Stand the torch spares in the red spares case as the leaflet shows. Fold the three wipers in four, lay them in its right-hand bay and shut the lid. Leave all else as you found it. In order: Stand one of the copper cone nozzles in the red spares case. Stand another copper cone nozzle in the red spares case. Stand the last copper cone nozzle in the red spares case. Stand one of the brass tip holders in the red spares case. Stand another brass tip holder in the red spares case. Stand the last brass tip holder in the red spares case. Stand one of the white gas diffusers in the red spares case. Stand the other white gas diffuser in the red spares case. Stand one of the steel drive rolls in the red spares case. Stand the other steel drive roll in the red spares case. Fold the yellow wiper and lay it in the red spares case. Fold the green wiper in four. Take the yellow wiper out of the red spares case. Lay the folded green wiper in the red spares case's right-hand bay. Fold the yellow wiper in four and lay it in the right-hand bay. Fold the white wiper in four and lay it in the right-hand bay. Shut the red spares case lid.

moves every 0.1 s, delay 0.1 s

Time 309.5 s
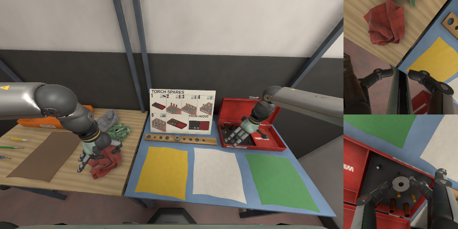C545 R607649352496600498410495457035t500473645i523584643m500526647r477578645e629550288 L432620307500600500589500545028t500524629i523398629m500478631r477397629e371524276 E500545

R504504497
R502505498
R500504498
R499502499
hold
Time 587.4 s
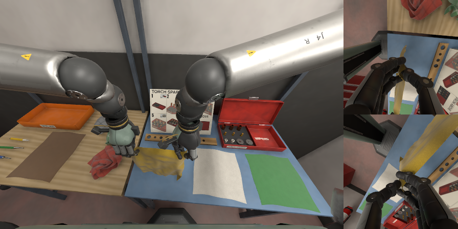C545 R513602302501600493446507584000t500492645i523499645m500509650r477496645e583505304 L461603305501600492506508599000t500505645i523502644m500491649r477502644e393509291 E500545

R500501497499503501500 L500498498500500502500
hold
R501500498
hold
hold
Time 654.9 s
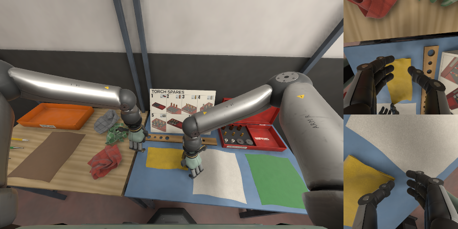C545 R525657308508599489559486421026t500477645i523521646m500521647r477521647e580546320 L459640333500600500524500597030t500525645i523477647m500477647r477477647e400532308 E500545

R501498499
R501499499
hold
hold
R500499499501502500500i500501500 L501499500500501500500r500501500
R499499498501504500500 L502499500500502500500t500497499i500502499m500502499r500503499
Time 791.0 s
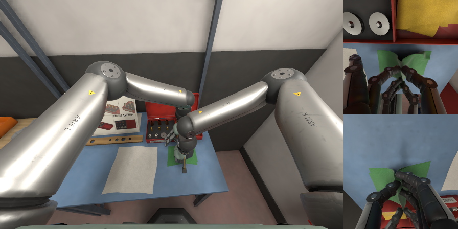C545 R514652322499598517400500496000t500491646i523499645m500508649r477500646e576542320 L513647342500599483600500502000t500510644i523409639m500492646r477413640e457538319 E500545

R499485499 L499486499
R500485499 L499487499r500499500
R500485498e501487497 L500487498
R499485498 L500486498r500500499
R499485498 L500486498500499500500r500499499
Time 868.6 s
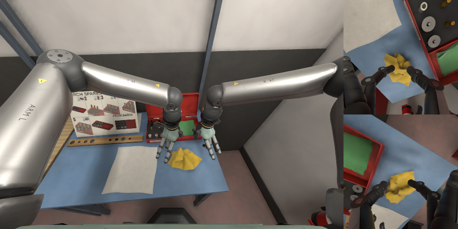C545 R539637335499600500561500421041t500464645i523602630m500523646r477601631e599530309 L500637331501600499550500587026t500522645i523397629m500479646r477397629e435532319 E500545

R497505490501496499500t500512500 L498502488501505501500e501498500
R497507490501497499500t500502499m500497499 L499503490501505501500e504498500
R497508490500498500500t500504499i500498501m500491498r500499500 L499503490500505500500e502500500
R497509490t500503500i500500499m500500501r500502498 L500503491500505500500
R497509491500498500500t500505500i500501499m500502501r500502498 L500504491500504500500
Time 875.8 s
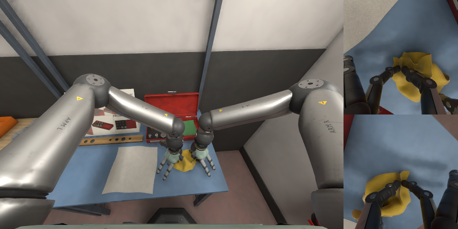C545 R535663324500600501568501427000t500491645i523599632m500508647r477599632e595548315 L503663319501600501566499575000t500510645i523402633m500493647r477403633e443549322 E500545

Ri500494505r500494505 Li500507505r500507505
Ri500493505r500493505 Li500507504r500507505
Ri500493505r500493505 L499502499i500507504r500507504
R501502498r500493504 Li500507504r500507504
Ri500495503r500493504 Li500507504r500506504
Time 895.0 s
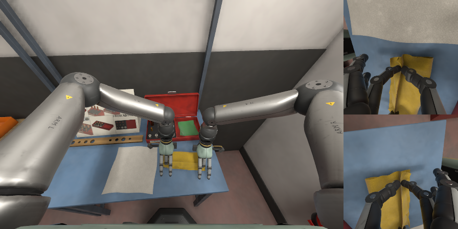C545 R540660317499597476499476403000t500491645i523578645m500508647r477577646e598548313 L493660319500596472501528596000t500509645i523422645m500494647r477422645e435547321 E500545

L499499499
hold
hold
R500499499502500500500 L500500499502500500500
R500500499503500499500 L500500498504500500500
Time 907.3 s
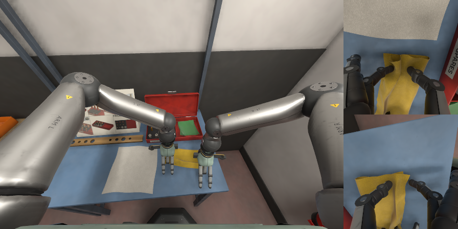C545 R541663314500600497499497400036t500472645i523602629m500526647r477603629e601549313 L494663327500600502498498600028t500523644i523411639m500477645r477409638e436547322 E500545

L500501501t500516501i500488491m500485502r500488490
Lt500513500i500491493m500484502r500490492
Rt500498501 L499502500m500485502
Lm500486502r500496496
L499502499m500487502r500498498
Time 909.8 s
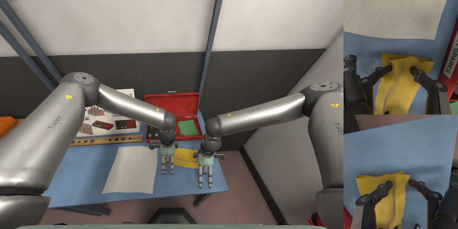C545 R540662314500600497499497400035t500473645i523602629m500526647r477603629e601549312 L495663327500600502498498600046t500534645i523402633m500470646r477402634e436547322 E500545

L499502494m500486501r500496496
L499502494m500488501
L499502494m500489501r500496497
Rt500498500 L499502494
L499502494
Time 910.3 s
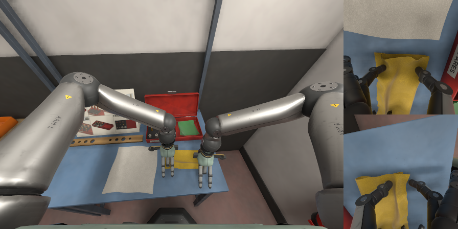C545 R541662314500600497499497400035t500472645i523602629m500526647r477603629e601549313 L495663325500600502498498600066t500542645i523398629m500458646r477400631e435547322 E500545

L499502494r500499499
L499502494t500499500m500499500
L499501494t500495500i500502502m500508500r500502502
L499501494t500491499i500506505m500514499r500506505
L499501494t500489499m500516499
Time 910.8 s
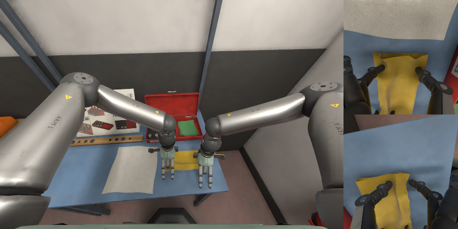C545 R541663314500600497499497400035t500472645i523602629m500526647r477603629e601549312 L495663322500600502498498600063t500540645i523398630m500459646r477398630e435548322 E500545

L499501495i500506505m500511499r500506505
L499500496t500494500i500506505m500506500r500506505
Lt500495500i500507505r500506505
Li500504503r500504503
Rt500498501 Li500499499r500499499
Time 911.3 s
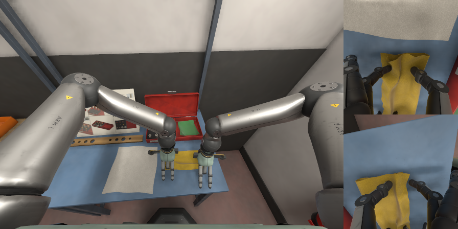C545 R540663314500600497499497400035t500472645i523602629m500526647r477603629e601549312 L495663321500600502498498600040t500530644i523408638m500472645r477407637e436548322 E500545

Li500498498m500500501r500496497
Rt500497501m500501500 Lt500498500i500497497m500501500r500493495
R499498499t500496501m500502500 L499498500t500490498i500499499m500514497
R499495499t500495501 L499495500t500480494i500502501m500529490r500498498
R499490500t500497500 L499489499499500500500t500471489i500506504m500540481r500502501
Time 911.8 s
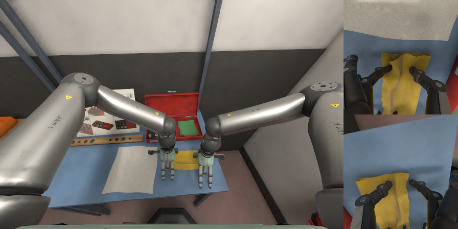C545 R540662314500600497499497400038t500470645i523602629m500527647r477603629e601548312 L494663321500600502498498600028t500525644i523406636m500478644r477404635e435547322 E500545

R499486500t500500499m500501500 L500485499i500507504m500530485r500504503
R499483500501501500500 L500483500499500500500t500487496i500507504m500511497r500504502
R498483499t500502500 L500483500499501500500t500493500i500507504m500503502r500502501
R497484500501502500500t500501500 L499484501499503500500t500497501i500506503m500498504
R497484501501503500500 L500484503499504500500t500498501i500506503m500496504
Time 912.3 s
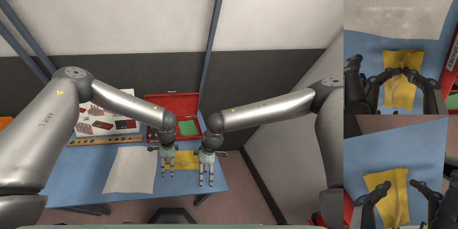C545 R540654315500600498498498400040t500470645i523602629m500528647r477603629e602543311 L495655321500600500499500600000t500512642i523415641m500496640r477414642e433541321 E500545

R496484500501503500500 L500484504499505499500t500499501i500505503m500496503
R496484500501503501500 L499484505500505499500i500502501m500496502r500494496
R496487500501503501500 L499487504500504499500i500497499m500497502r500492495
R497491500 L500491502500503499500t500507502i500481489m500492503r500480485
R498495500500501500500 L500495501t500511502i500481488m500489503
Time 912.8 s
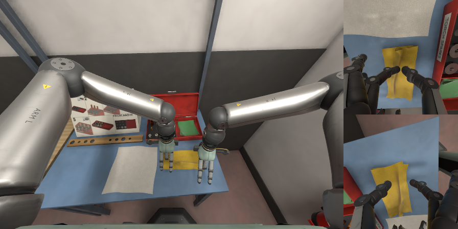C545 R538647315498600500492500400040t500470645i523602629m500528647r477603629e603539310 L495647324502600500507500600003t500511643i523418643m500490644r477412641e431537320 E500545

Lt500513502m500488502r500488490
Lt500510501i500495496r500496496
Lm500495500r500498498
Lr500497497
Li500496496
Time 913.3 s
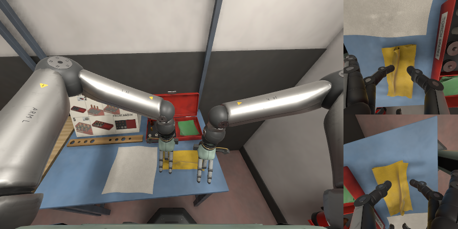C545 R538646315498600500491499400040t500470645i523602629m500528647r477603629e603539310 L495646324502600500508500600029t500524645i523402633m500478647r477401632e431536319 E500545

Lt500495500i500496496m500505500r500497497
L499501499500499500500t500494500
L499503498500498500500m500505500
L499504498500497500500t500496499m500505499
L500506498500497500500t500489496i500498498m500516494r500499499
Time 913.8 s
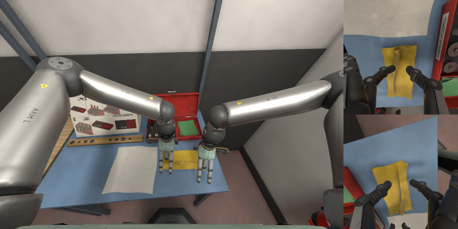C545 R538646315498600500491499400040t500470645i523602629m500528647r477603629e603539310 L495647324502600500506500600020t500520645i523402633m500482647r477401632e431537320 E500545

L500507498500496501500t500498499i500496496m500502499r500497497
L499508497500496501500t500493498i500497498m500509497r500498498
L499508497501496501500t500503502i500496496m500493503r500496496
L499508498501495500500
L499508498500495500500i500497497r500496496
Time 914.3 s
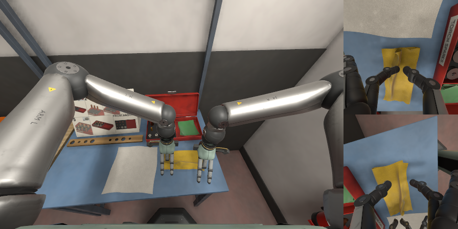C545 R538646315498600500491499400040t500470645i523602629m500528647r477603629e603539310 L495652323500600500498500600008t500514644i523400632m500489645r477402633e432541320 E500545

L499510498m500497501
L499511498t500501500
L499512499r500493494
L499512499
L499511499r500496496
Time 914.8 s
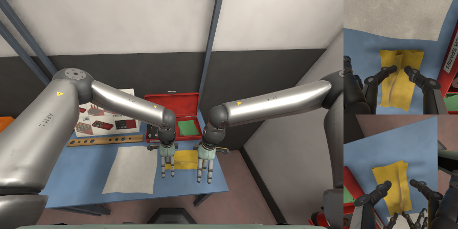C545 R538646315498600500491499400040t500470645i523602629m500528647r477603629e603539310 L494658323500600500495500600015t500517645i523398629m500484647r477400632e433546321 E500545

L500510499
L500508498
L499505499r500496497
L499502499r500496496
hold
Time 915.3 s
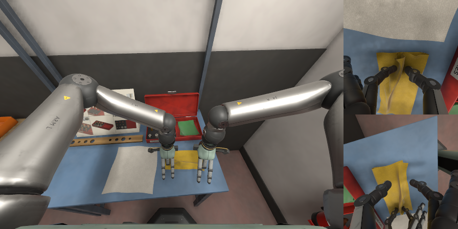C545 R538646315498600500491499400040t500470645i523602629m500528647r477603629e603539310 L494662323500600500495500600015t500517645i523398629m500484647r477400632e434549321 E500545

Lr500496497
Lr500498498
Lr500496496
Lr500499499
L499498499
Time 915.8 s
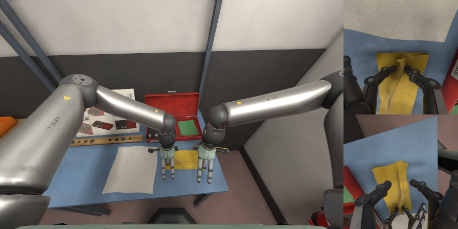C545 R538646315498600500491499400040t500470645i523602629m500528647r477603629e603539310 L494662323500600500495500600015t500517645i523398629m500484647r477398629e434549321 E500545

L499495499
L500493499501499500500
L500492500
L500493502
L500497503
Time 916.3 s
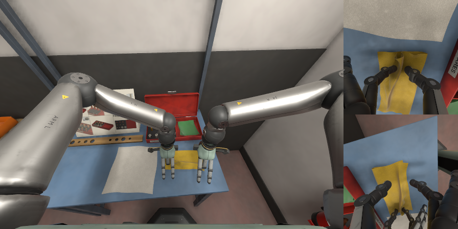C545 R538646315498600500491499400040t500470645i523602629m500528647r477603629e603539310 L494660323500600501494499600015t500517645i523398629m500484647r477398629e434547321 E500545

L500501503
L500504502
L500506500
L500506499
L499505499
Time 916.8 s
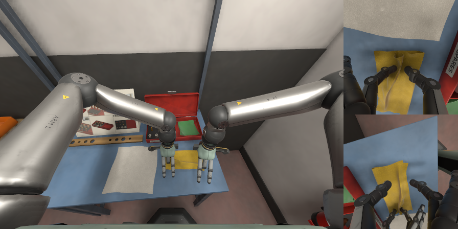C545 R538646315498600500491499400040t500470645i523602629m500528647r477603629e603539310 L495662324500600500494500600015t500517645i523398629m500484647r477398629e434549321 E500545

hold
hold
hold
L500500499
L500501499
hold
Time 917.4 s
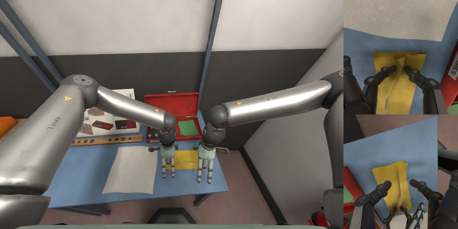C545 R538646315498600500491499400040t500470645i523602629m500528647r477603629e603539310 L495663325500600501494500600015t500517645i523398629m500484647r477398629e434549322 E500545

L499501499
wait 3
Lt500503500m500496501
L499501497t500507500m500491501
L499501496t500510500m500486500
L499501495t500512500m500481500
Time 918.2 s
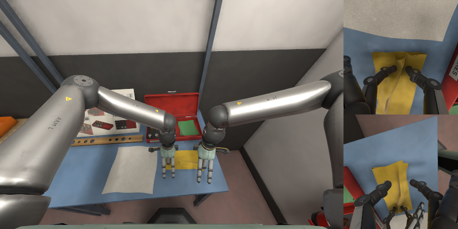C545 R538646315498600500491499400040t500470645i523602629m500528647r477603629e603539310 L495663324500600500494500600023t500521645i523398629m500481646r477398629e434550322 E500545

L500500496t500515500m500478500
L500500496t500515500m500477500
L499501496t500512500m500480500
L499501495
L499501495
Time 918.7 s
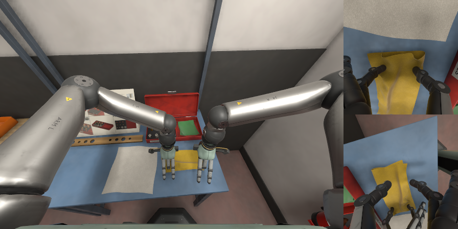C545 R538646315498600500491499400040t500470645i523602629m500528647r477603629e603539310 L495663322500600500494500600063t500537645i523398629m500456645r477398629e434550322 E500545

L499501495t500497500m500503501
L499501495t500486498i500504504m500521499r500504504
L500501495t500476495i500506505m500537493r500506505
L499501496t500472492m500542488r500506505
L499500496t500479494i500506505m500528491r500506505
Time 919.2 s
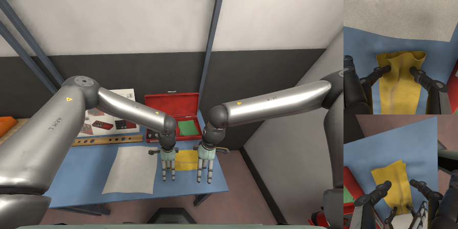C545 R538646315498600500491499400040t500470645i523602629m500528647r477603629e603539310 L495664321500600500494500600017t500520641i523403634m500486641r477402633e435550322 E500545

L499499496t500489498i500506505m500508499r500506505
L500500496t500497502i500507505m500495506r500507505
Lt500500503i500507505m500492506r500506504
L500500498t500501503m500493505
Lt500501503i500503502r500503502
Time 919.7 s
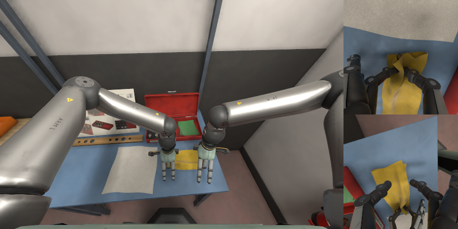C545 R538646315498600500491500400040t500470645i523602629m500528647r477603629e603539310 L495664319500600501494499600006t500512642i523411640m500488643r477411640e435551322 E500545

Lt500501502i500499499m500496502r500502501
Li500497497m500496502r500499499
Li500495496r500497497
Lm500496502r500495496
L499499499t500503502i500497498m500495502r500495497
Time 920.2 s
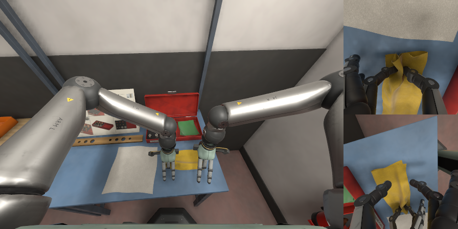C545 R538646316498600500491500400040t500470645i523602629m500528647r477603629e603539310 L495664319500600501494499600007t500512643i523408637m500487644r477410638e435550322 E500545

Lt500512502i500495496m500488502r500493495
L499499498t500523502i500492494m500480502r500491494
Lt500524501i500491493m500478502r500491493
L499500497t500523500m500480501
L499500497t500516499m500483500
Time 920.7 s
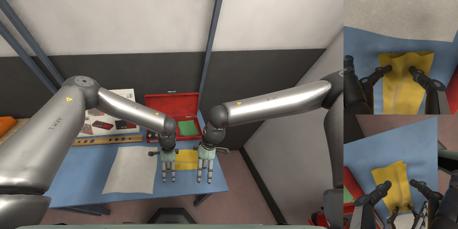C545 R538646315498600500491499400040t500470645i523602629m500528647r477603629e603539310 L495663319500600500494500600048t500533646i523399630m500468646r477398630e435550322 E500545

L500501497t500507499m500486500
L500501497m500490500
L500500496
L499500496
L499500496t500497500m500503500
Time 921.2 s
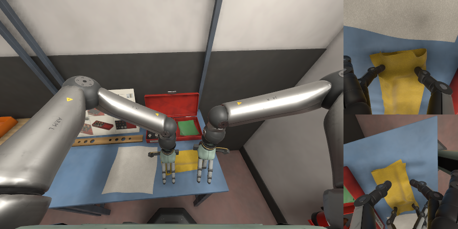C545 R538646315498600500491499400040t500470645i523602629m500528647r477603629e603539310 L495663318500600500494500600066t500540645i523398630m500456646r477397629e435550322 E500545

Lt500491499i500503503m500515499r500503502
L500500497t500484498i500506505m500527497r500505505
L500500497t500482497m500529495r500506505
L500500497i500506505m500518497r500506505
L500500497t500491499i500506505m500507499r500506505
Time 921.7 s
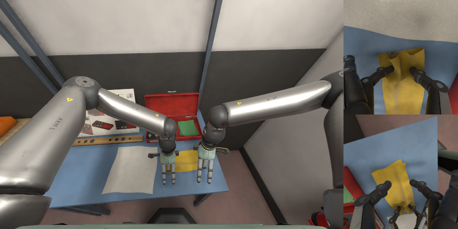C545 R538646315498600500491499400040t500470645i523602629m500528647r477603629e603539310 L495663316500600500494500600022t500524642i523403634m500484642r477403634e435550322 E500545

L499499497t500505502i500494495m500489504r500494495
L499499497t500511503i500494495m500484504r500493494
L500499497t500514502i500492493m500482503r500494495
Lt500514501m500484501r500497497
Lm500485501
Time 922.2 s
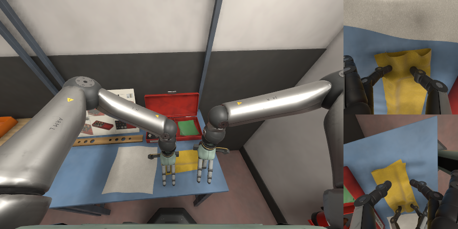C545 R538646315498600500491500400040t500470645i523602629m500528647r477603629e603539310 L495663315500600500494500600046t500533645i523399631m500469646r477398630e435551322 E500545

Lm500487501
Li500497497m500489501r500497497
Lr500497497
Lr500496496
Lt500502501
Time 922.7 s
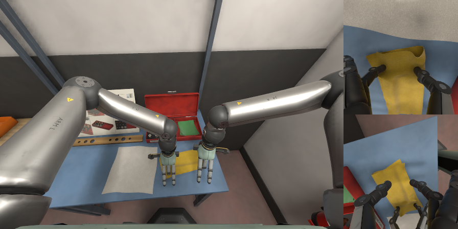C545 R538646315498600500491499400040t500470645i523602629m500528647r477603629e603539310 L495663315500600500494500600062t500538645i523399631m500458646r477400632e435550322 E500545

L499499499m500497501
L499495499m500498501
L499490500t500502500
L499485500t500501500m500504500
L499483500t500500499m500505500
L498483503500502500500t500499500
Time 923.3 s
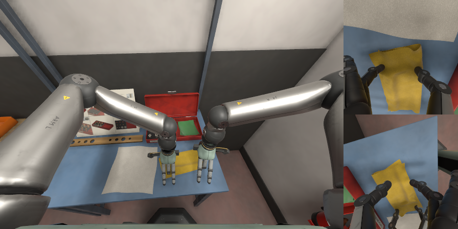C545 R538646315498600500491499400040t500470645i523602629m500528647r477603629e603539310 L495658316500600500494500600065t500540645i523399631m500458647r477400632e434547321 E500545

L498484505500503500500m500503500
L497484506500504500500m500502499
L497484507500505499500
L497485507499505499500
L497487507499504500500
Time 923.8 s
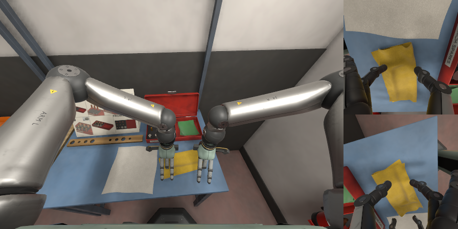C545 R538646315498600500491499400040t500470645i523602629m500528647r477603629e603539310 L494650319501600500501500600060t500539645i523399631m500462646r477400632e430540320 E500545

L498490504500503500500
L499494502
hold
hold
Rm500499500 Li500498498r500497497
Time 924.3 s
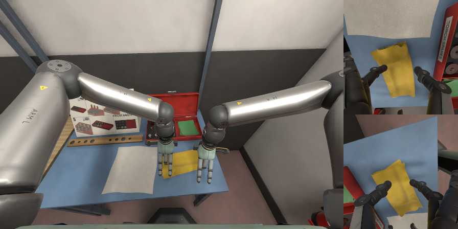C545 R538646315498600500491499400040t500470645i523602629m500528647r477603629e603539310 L494646321501600500505500600060t500539645i523399631m500462646r477400632e429539320 E500545

R499499498500501500500t500504500m500496500 L500499499500501500500t500496500m500504501
R498498498500503500500t500503499i500500501m500496499r500499501 L500499500500503500500t500493500m500507501
R498498497500504500500t500507499i500496503m500491498r500497503 L501499501500504499500t500489500m500510500r500497497
R497499497501504500500t500502500i500500501m500499500r500499500 L501499502500504499500t500488500m500512500
R496499496501505501500t500502500m500497500 L501499503500505500500t500496499i500498498m500506499r500497497e503496500
R496498495500507501500i500503497m500503501r500502498 L501498503500507500500t500487496i500501500m500520494r500499499
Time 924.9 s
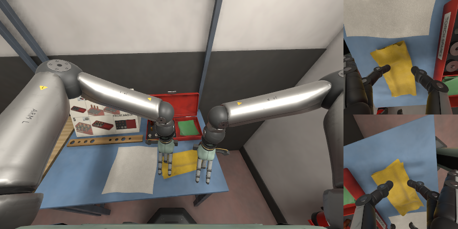C545 R537646315498600500485500401029t500475645i523599633m500522646r477601631e603539310 L494646322502600500511500599039t500529645i523400631m500473647r477401632e430538320 E500545

R496498495500508501500i500504497 L502498503500509499500t500497500i500497498m500502500r500496497
R495498495500509500500 L502498504500510499500t500496499i500497497m500504499
R494498494501510500500 L502498505500510499500t500488497i500498498m500514496r500498499
R494498494501511501500 L503499505500511499500t500500501i500496496m500497501r500498498
R493498494501511501500 L504499505500511499500i500496496
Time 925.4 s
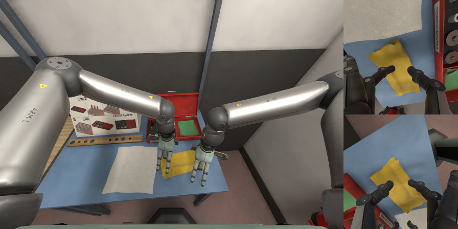C545 R535645312497600501468500405031t500475645i523602629m500524646r477601631e602540310 L496646325503600499528500596016t500520643i523402633m500486643r477398630e431537319 E500545

R493498494500511501500 L504499504499511499500i500496496r500498498
R493499495500511501500 L504499504499512499500
R493499495501511501500 L504500505500512498500
R493499495502511502500 L504501505500511498500i500493494r500497497
R493500495501511502500 L504501504499511499500t500501500
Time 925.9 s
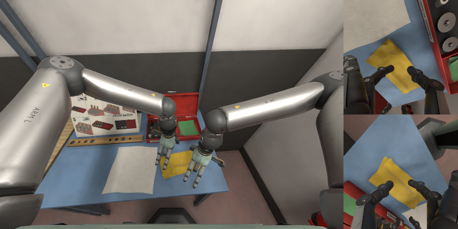C545 R531645310495600504449501414031t500475645i523603629m500524646r477601631e600541312 L498646328505600497549500587029t500524645i523403634m500478646r477399631e432536320 E500545

R493500496501511501500e495500503 L505501503499512499500i500496496
R493500496501511501500e491499504 L506502503499512498500i500498498r500497497
R492500496501511501500 L505503503499511498500
R492500496501511501500 L505503503499511498500
R492500497502511502500 L506503502499511499500
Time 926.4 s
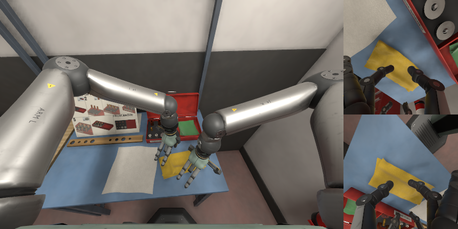C545 R527645308493600507432500427031t500475645i523603629m500524646r477601631e596542314 L501648331507600494567500574029t500525645i523397629m500477646r477400631e435537320 E500545

R492500497502511502500 L506503503499511499500
R493500497501511501500 L506504501499512499500
R492500498501511501500 L506504501499512499500
R491500498502511501500 L505504501498511499500
R492500498502511500500 L505505499498511499500
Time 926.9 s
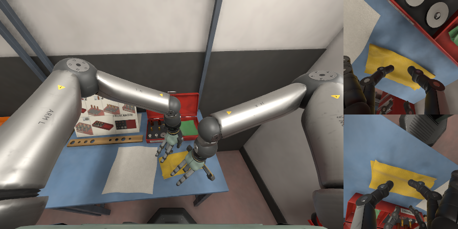C545 R523646308493599511418500443031t500475645i523603629m500524646r477601631e591543316 L505650332507599489582501558029t500525645i523397629m500477646r477400631e441538320 E500545

R492500499501511500500 L506506499499511499500
R492500500501511501500 L506507498499512499500
R493500499501510501500 L506506498499511499500e514500499
R494500499501509500500e488498503 L505505498499509499500e511501500
R494500499501508500500 L504504499499508499500
